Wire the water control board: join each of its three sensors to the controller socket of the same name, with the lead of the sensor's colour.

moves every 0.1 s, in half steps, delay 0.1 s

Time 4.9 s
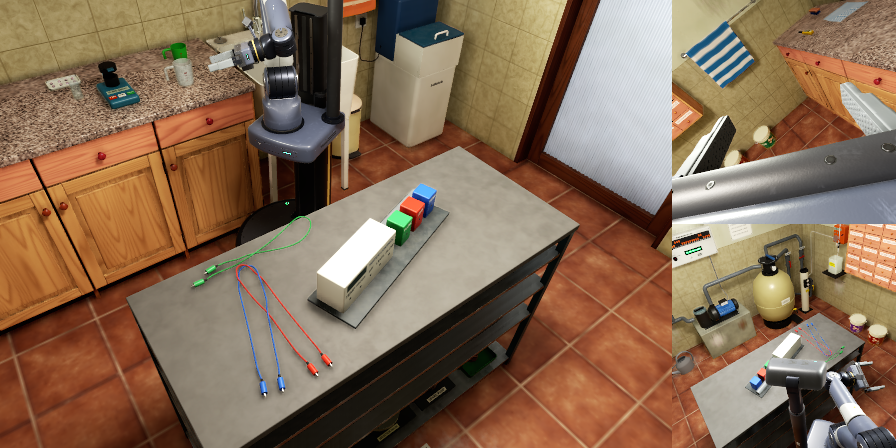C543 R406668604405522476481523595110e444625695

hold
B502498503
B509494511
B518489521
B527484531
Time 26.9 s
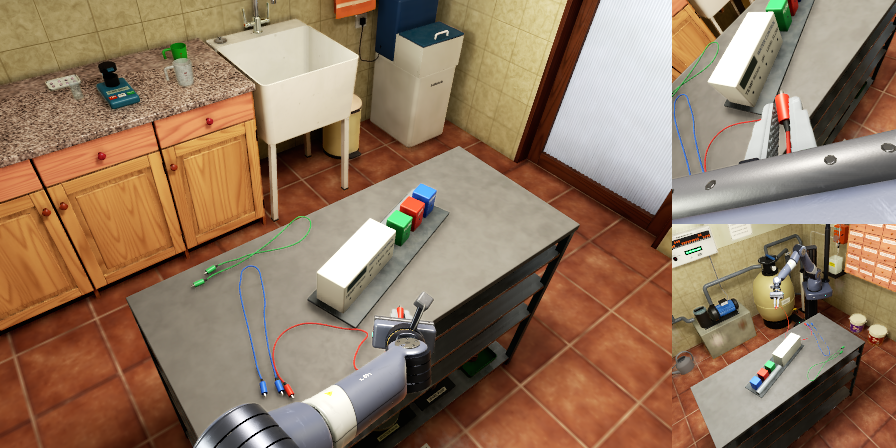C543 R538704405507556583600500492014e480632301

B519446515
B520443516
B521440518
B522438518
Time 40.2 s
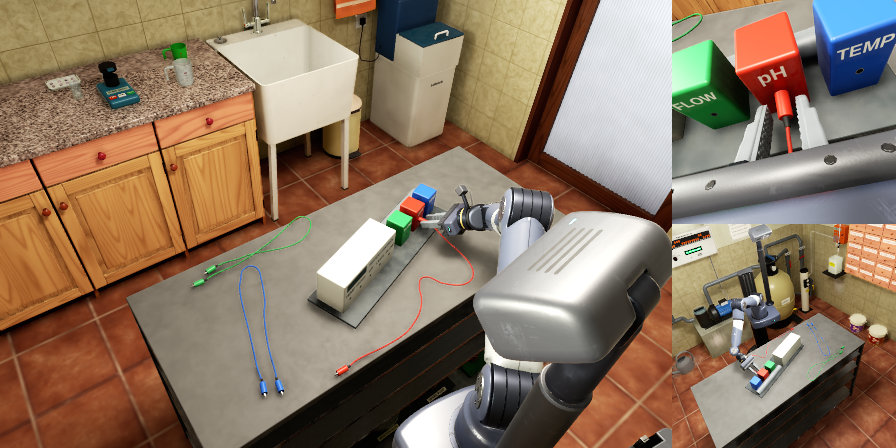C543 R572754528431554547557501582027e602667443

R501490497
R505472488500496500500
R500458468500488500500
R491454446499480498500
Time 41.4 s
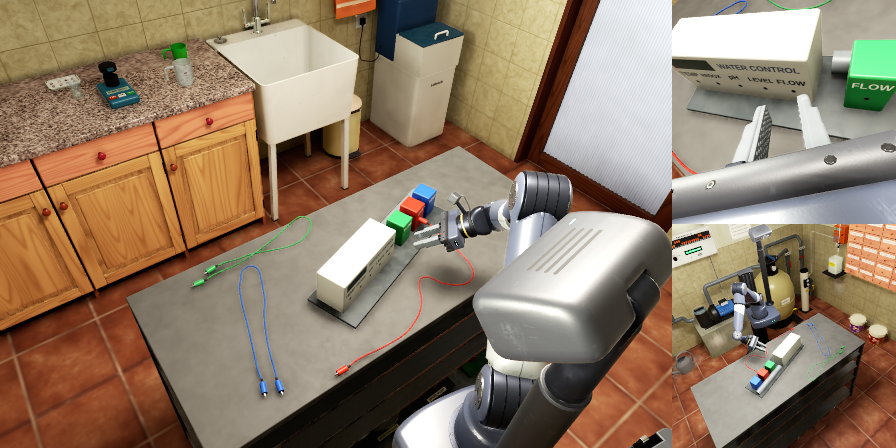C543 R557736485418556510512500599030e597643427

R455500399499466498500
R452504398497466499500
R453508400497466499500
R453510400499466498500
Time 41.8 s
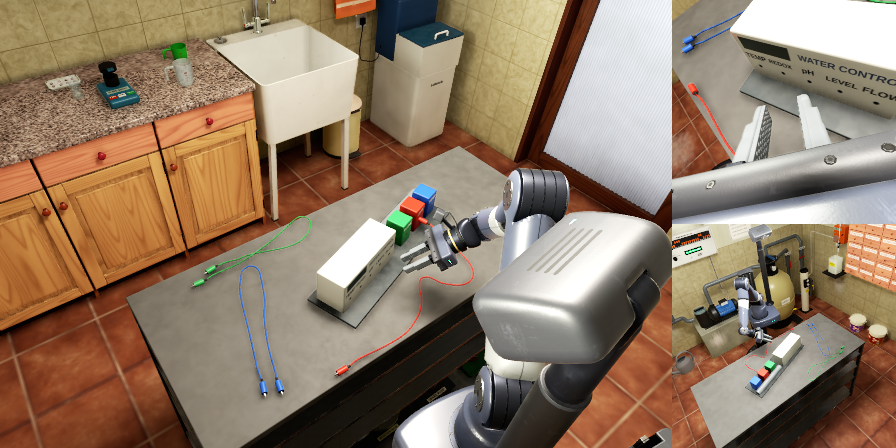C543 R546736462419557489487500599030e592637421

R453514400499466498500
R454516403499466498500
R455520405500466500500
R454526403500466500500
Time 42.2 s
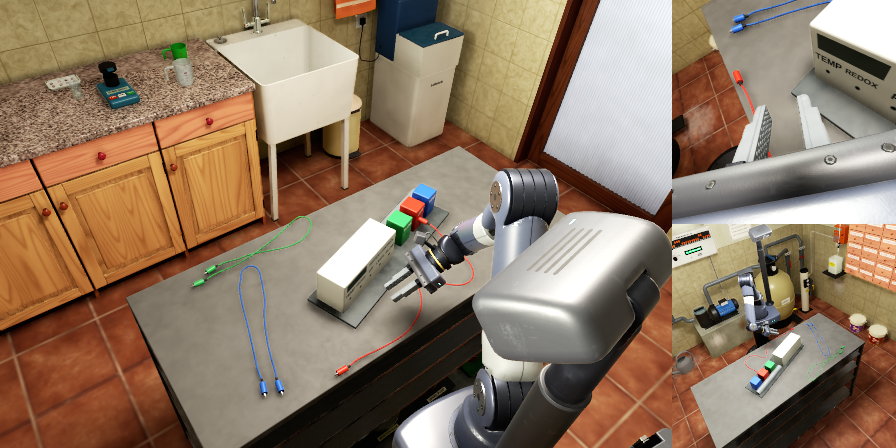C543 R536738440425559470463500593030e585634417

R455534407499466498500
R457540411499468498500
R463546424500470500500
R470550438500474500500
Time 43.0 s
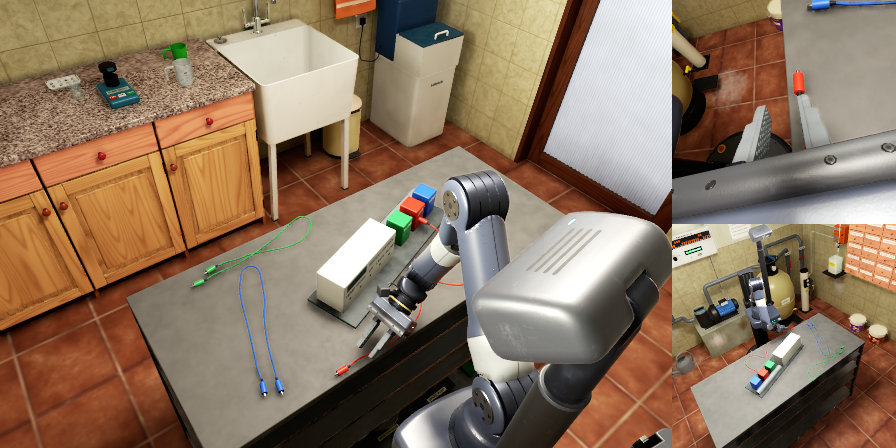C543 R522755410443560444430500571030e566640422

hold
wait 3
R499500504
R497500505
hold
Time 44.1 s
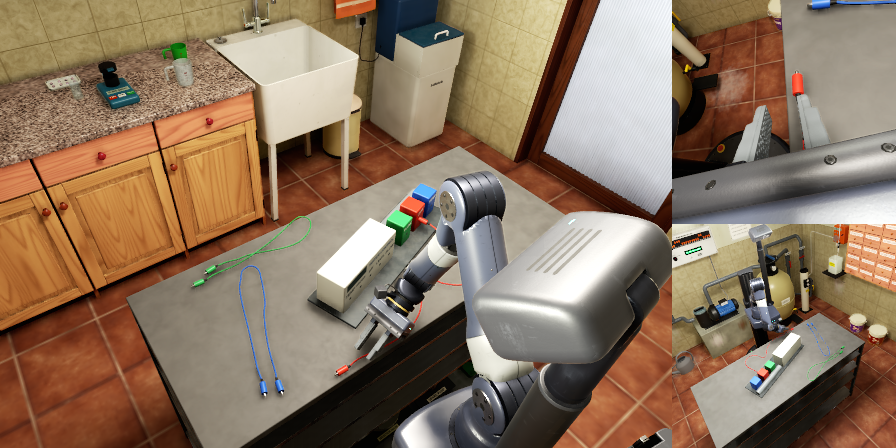C543 R520755410442560445431500573025e564641421

R451530486501526497500
R462534487502516499500
R476532491500506500500
R486528496
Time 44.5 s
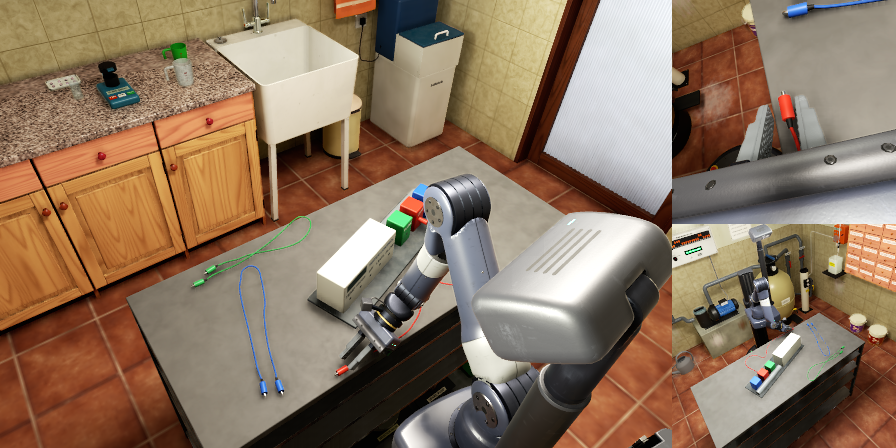C543 R510761406435562455443500582025e557643421

R492522501
R496516501
R499510503
hold
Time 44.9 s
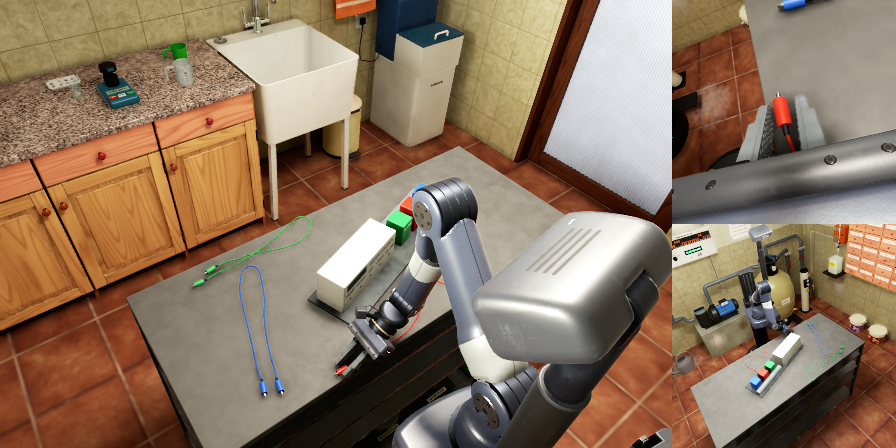C543 R508765405435562456444501583025e554647423

hold
hold
R501506504500500500476
hold
hold
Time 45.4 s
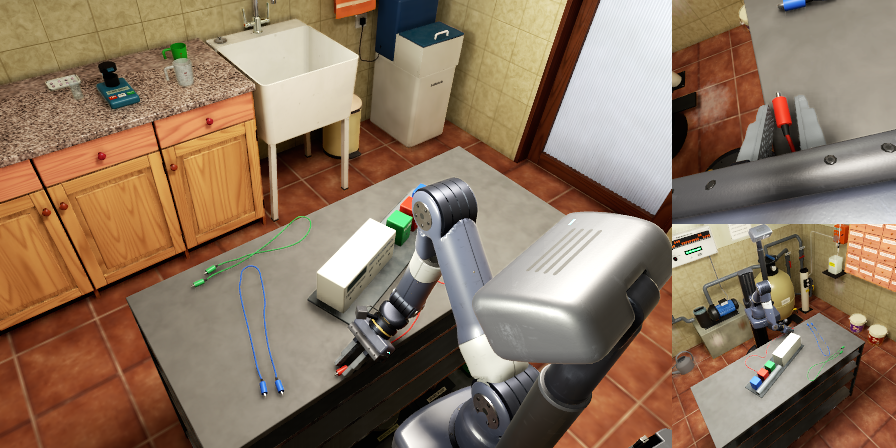C543 R508765406434561456444500583022e554647424

hold
hold
hold
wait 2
R507488502499502498500
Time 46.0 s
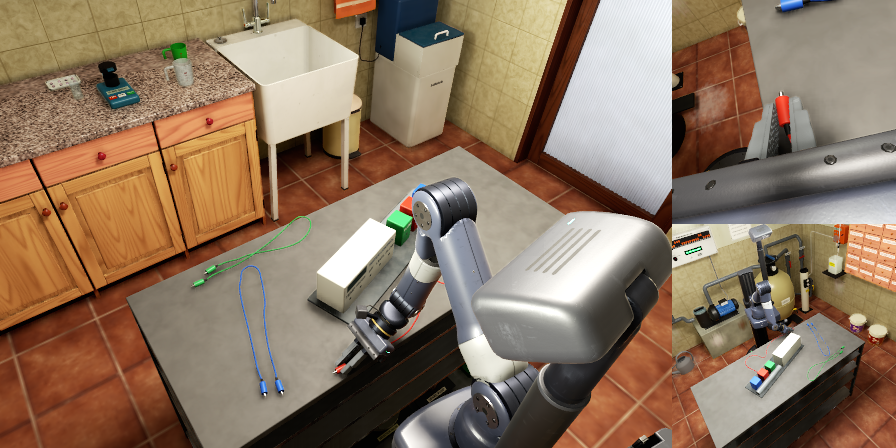C543 R508765406434561456444499583014e554647424

R511470509499506498500
R517458526499516498500
R524460541498524501500
R534464554498532501500
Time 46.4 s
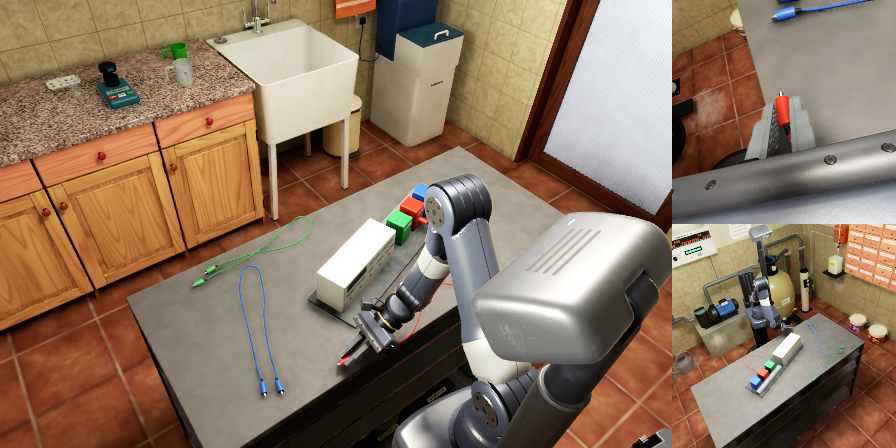C543 R511758409431562462452500588014e558641420

R539470563500536500500
R543478568500536500500
R544484572500536500500
R545488574500538500500
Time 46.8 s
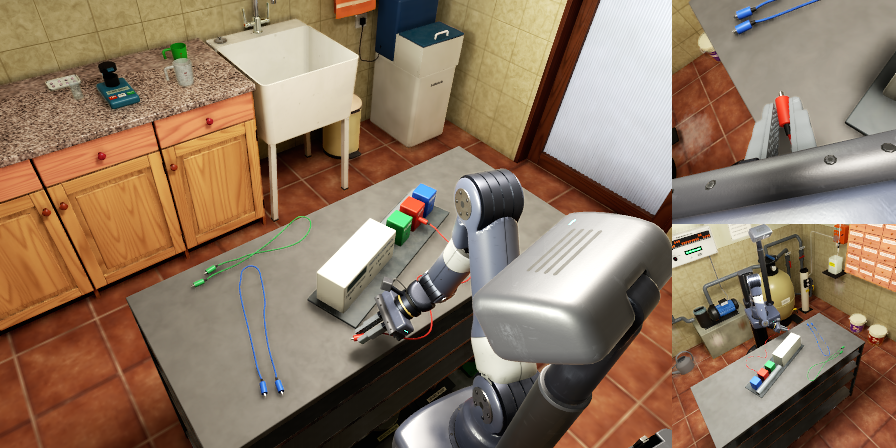C543 R519752422423561481476500597014e570635417

R544492572500538500500
R543496574500538500500
R542498577500536500500
R538502580500536500500
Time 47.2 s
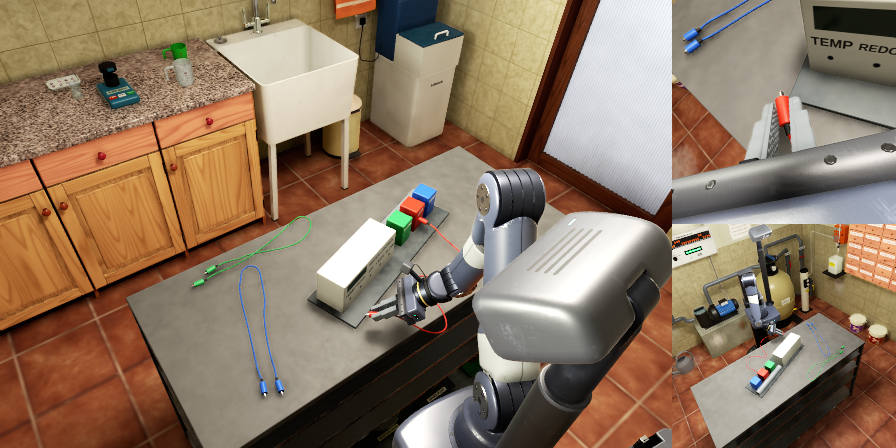C543 R529750438421561503505501600014e579634416

R537506583500538500500
R533510582502538499500
R524512581502536499500
R513516578500534500500
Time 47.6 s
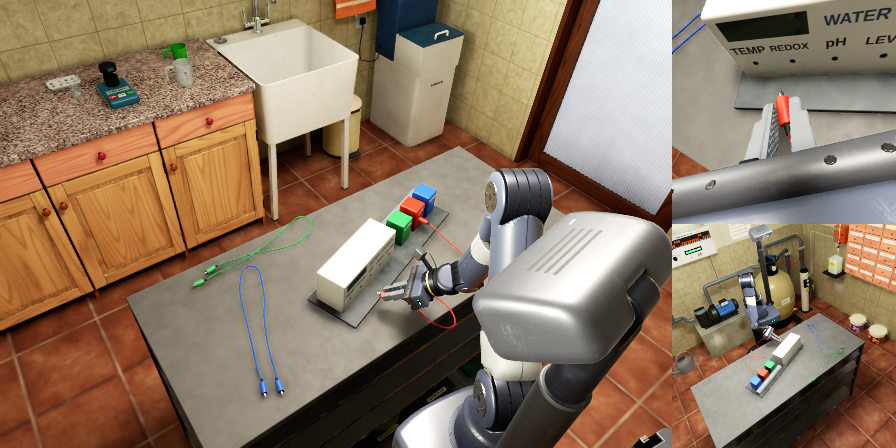C543 R536751454425561525532500595014e583635418

R502518566500530500500
R493518549500522500500
R487514531500516500500
R491508518
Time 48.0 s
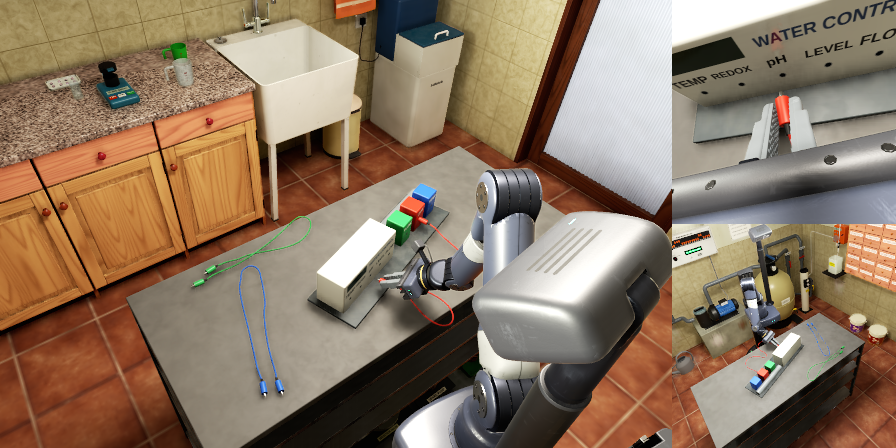C543 R535754467432561540551500586014e580639423

hold
R501504504500500500500
hold
hold
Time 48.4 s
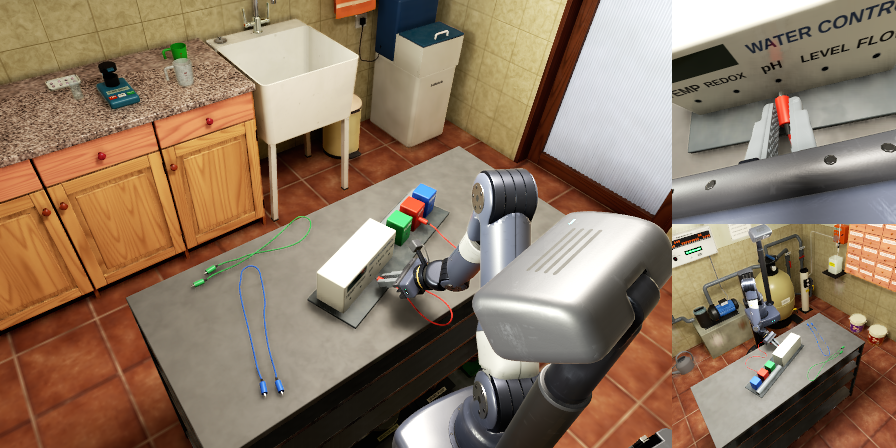C543 R535755468432561541552500585014e579639423

R492502507500506500500
R485502511500512500500
R487502511
R493502511
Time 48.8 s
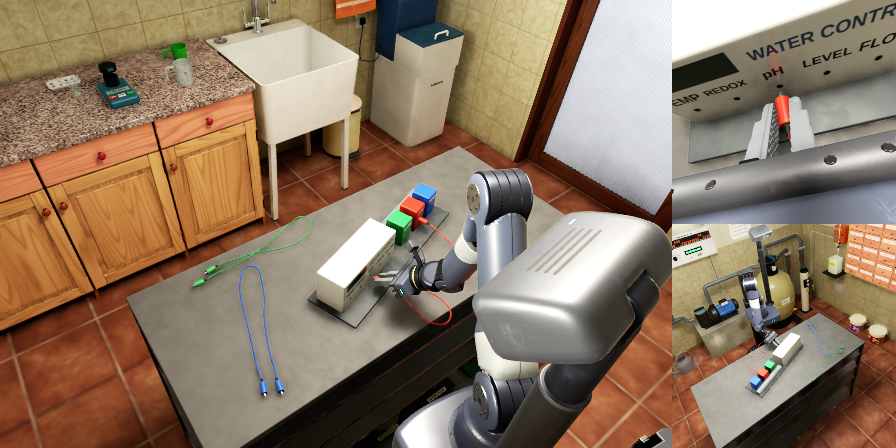C543 R533755469435561545556500583014e577639423

R493502511
R492502509
R490502509
R489502512
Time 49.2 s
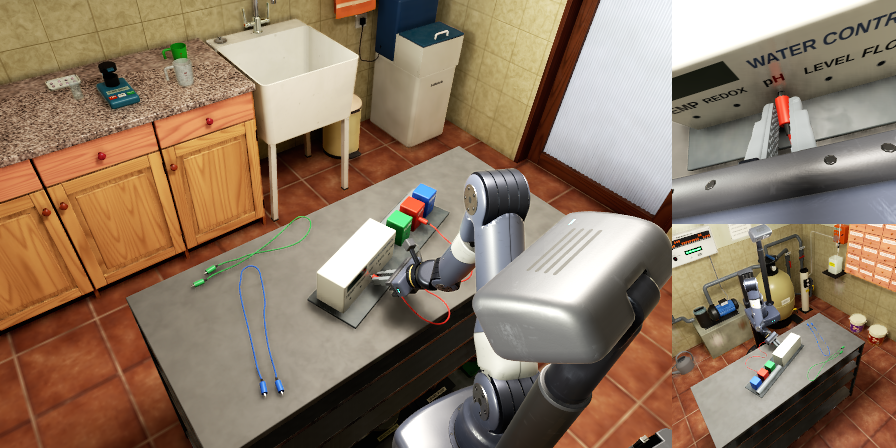C543 R532755470435562545557500582014e575639423

R489502512
hold
hold
R484502516
R477502520
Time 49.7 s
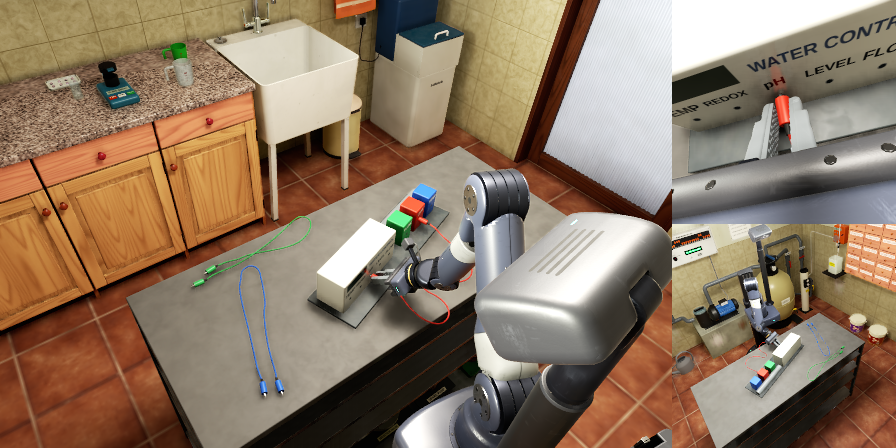C543 R531755470435562545557500582014e575639422

R476504523
R475502521
hold
R477502520
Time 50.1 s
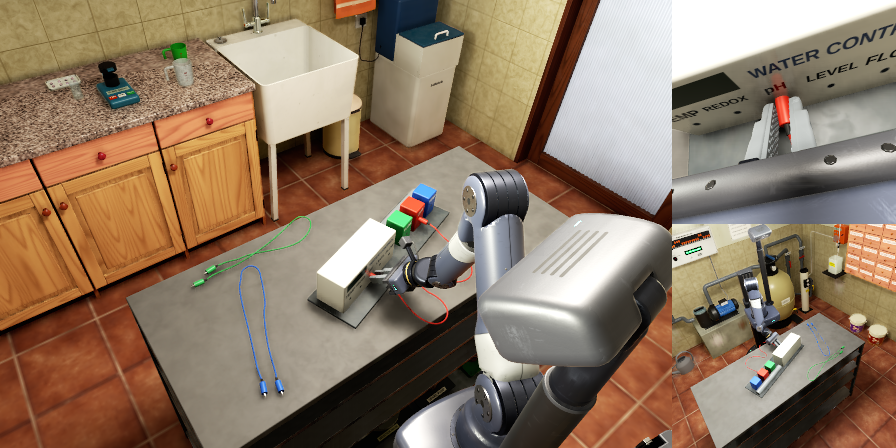C543 R530755471436563544557500582014e574639422

R488502514
R498502507
R501502504
R503502501
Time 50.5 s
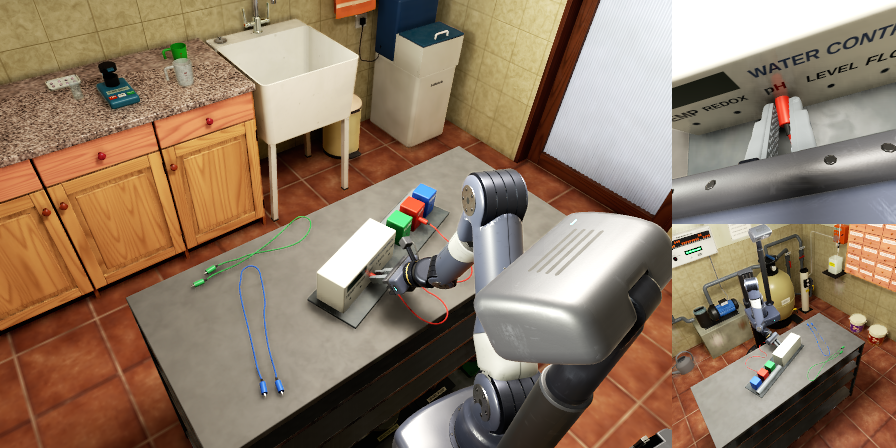C543 R530755471435562544557500582014e574639422

hold
hold
R501502502501500502513
hold
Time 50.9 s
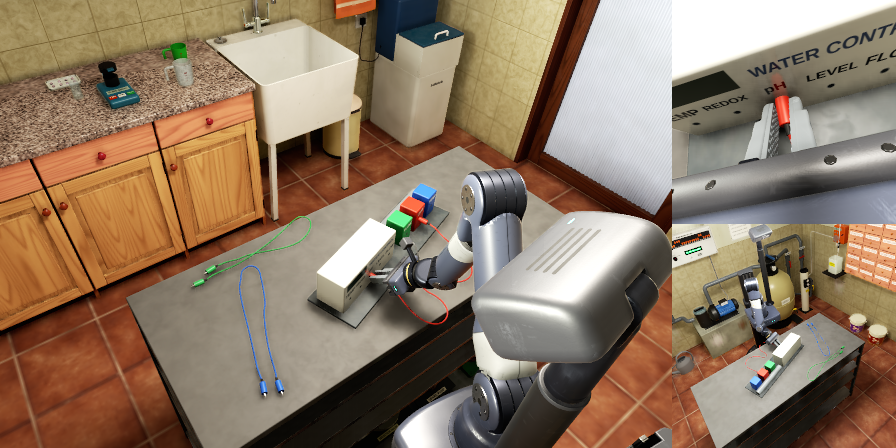C543 R530755471435561545557500582014e574639423

hold
hold
R505492503498498501503
R508476498500496500500
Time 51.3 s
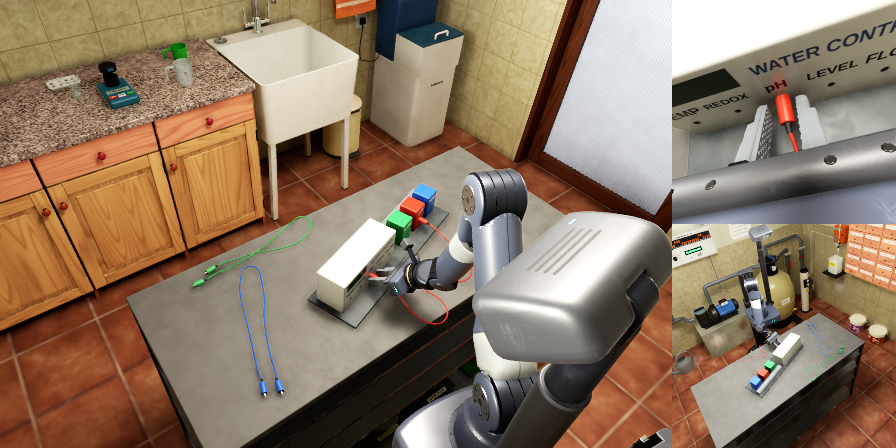C543 R530754470435561545557500582030e575639423

R510460493500488500500
R511450488500478500500
R509446482501470502500
R509444476501466502500
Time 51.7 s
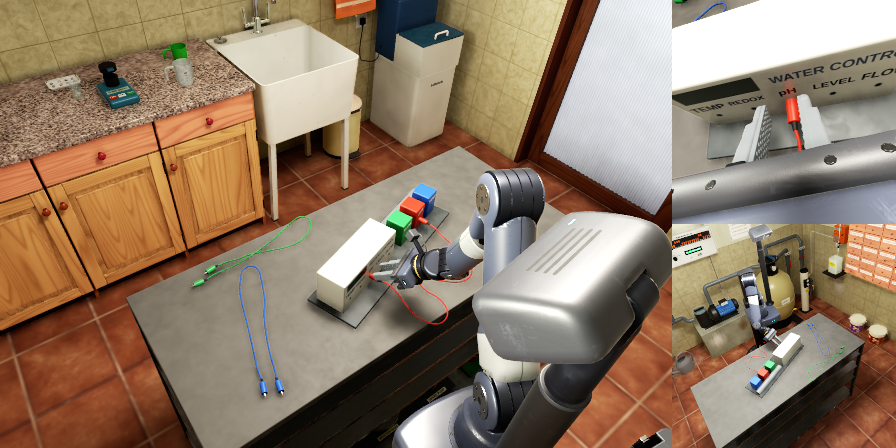C543 R532745467430561537546499589030e579634416

R507442468498462501500
R500446460498462501500
R490458449500462500500
R481472441500462500500
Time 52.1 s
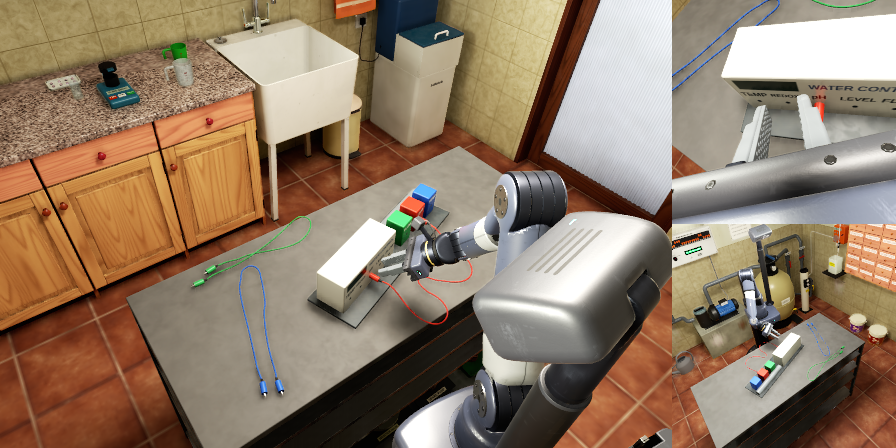C543 R533732459422561516520500598030e583628408

R473486437498462501500
R467496437498462501500
R463502438499462503500
R461502439501462502500
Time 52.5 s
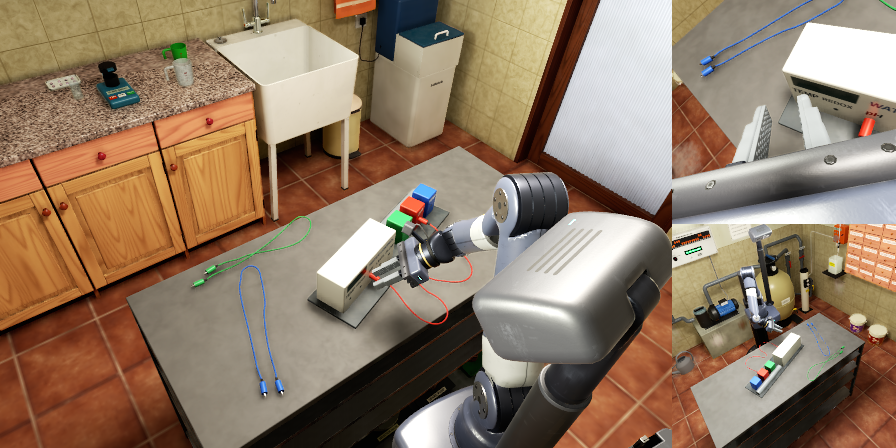C543 R525729442421560491488500599030e580626404

R459502444500464500500
R453502446500462500500
R451502453498462501500
R447502460498464501500
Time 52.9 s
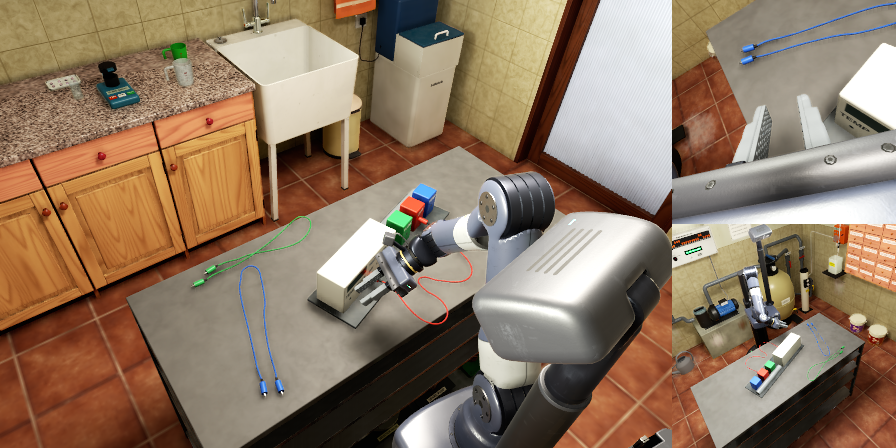C543 R517729431426561472464500593030e576626403

R443502466499464503500
R440502471499462503500
R438502476498462501500
R439502480500464500500
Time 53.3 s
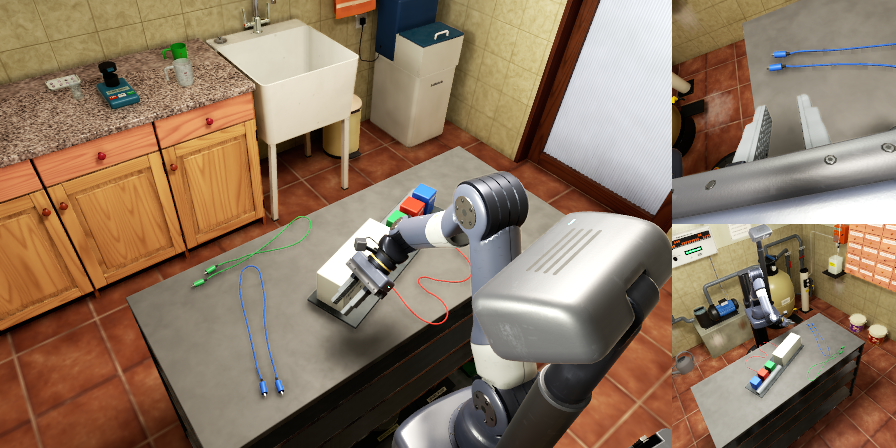C543 R504729423437560451439500579030e567629406

R439502482501464502500
R438502484499464503500
R438502484498462501500
R436502485498462501500
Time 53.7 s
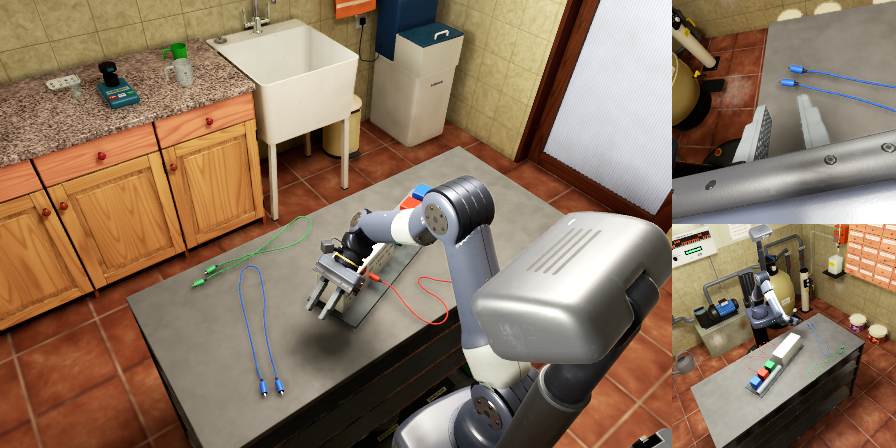C543 R490729419452560436420500560030e555635410

R437502487498464501500
R439504488498464501500
R443512487501464502500
R448526483501464502500
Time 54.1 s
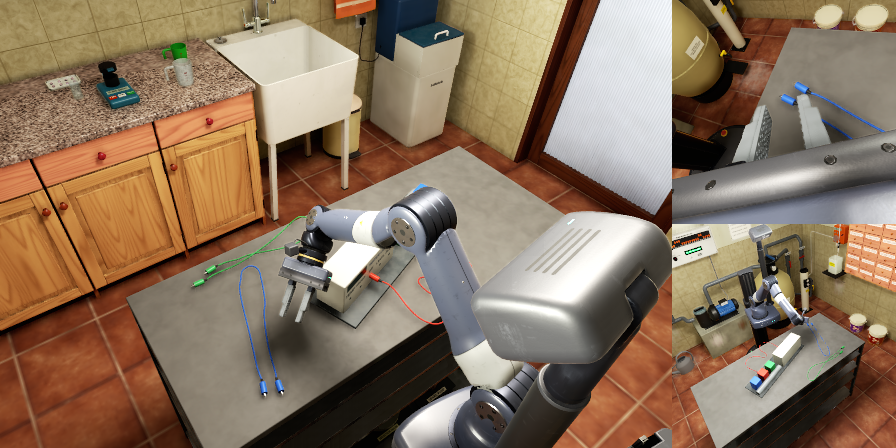C543 R475730414475560424405500531030e539647413

R458540480498462501500
R470552480498464501500
R484560482498464501500
R494566483500464500500
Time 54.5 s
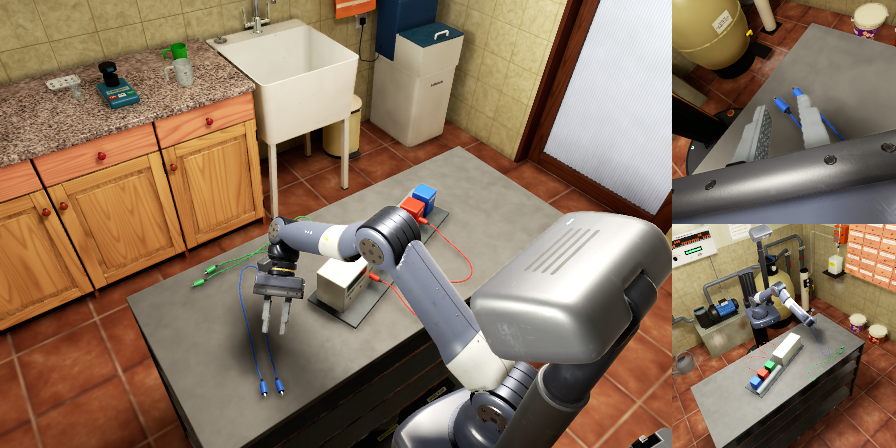C543 R468738410495559419400500507030e529657414

R499566484500466500500
R504558486498470501500
R507548489498474501500
R506538494501480502500
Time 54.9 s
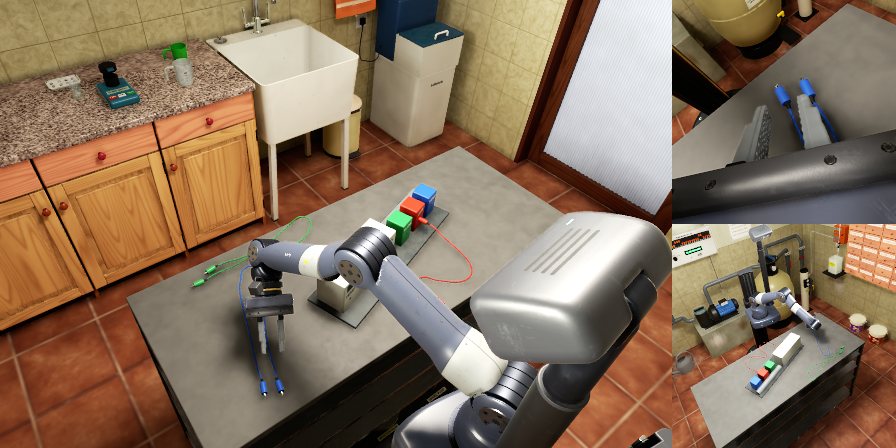C543 R469752406516558420402500480030e518673414

R504524499501488502500
R503512501
hold
hold
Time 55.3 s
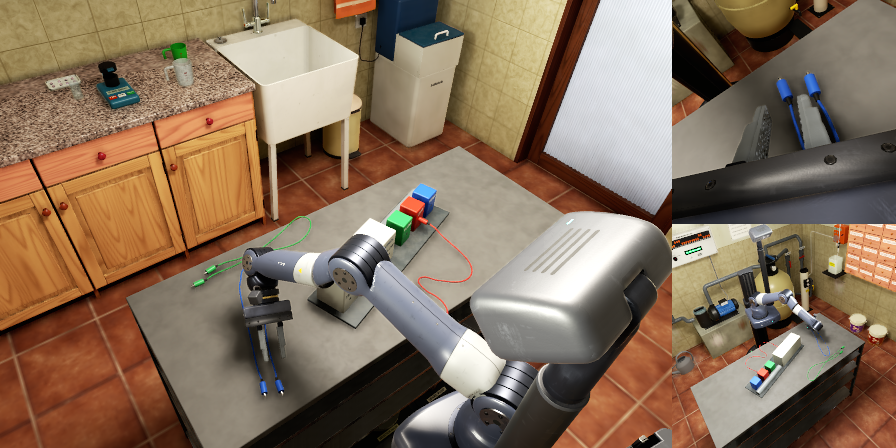C543 R469755405520559422403500475030e516675413

hold
R503506491500498500500
R508514474500496500500
R512522460500494500500
R514530458500494500500
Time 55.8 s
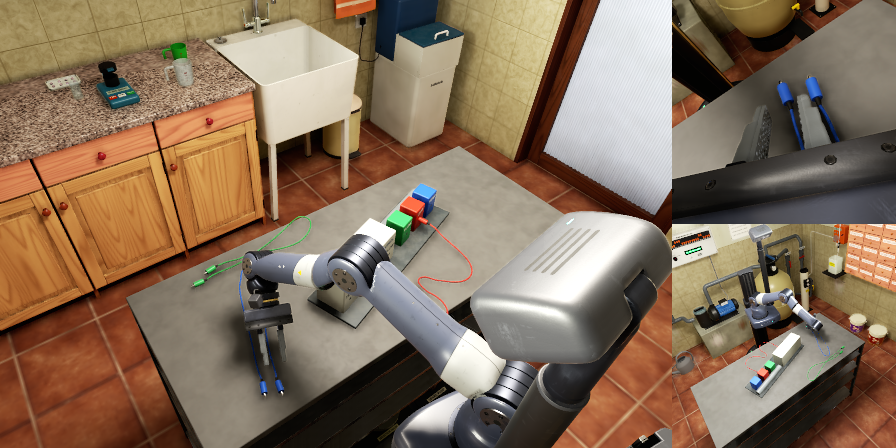C543 R470756402521559422404500473030e516674412

R510532467
R506532479
R505526490
R504522494
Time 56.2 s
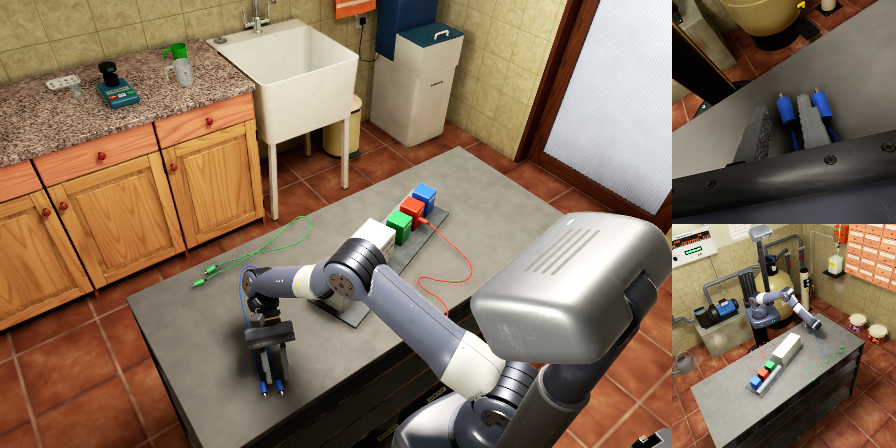C543 R472762394523559423404500471030e514674409

R502516499
R501512502
R499508504500500500471
hold
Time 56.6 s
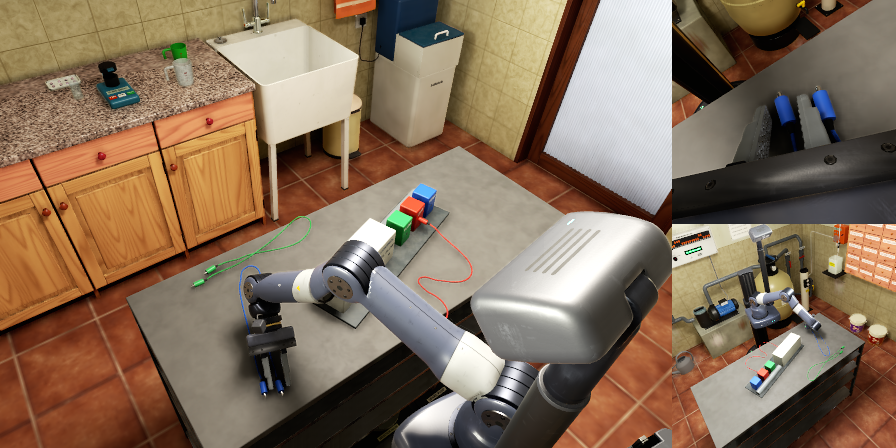C543 R472765393523559422404499471029e513675409

hold
hold
hold
hold
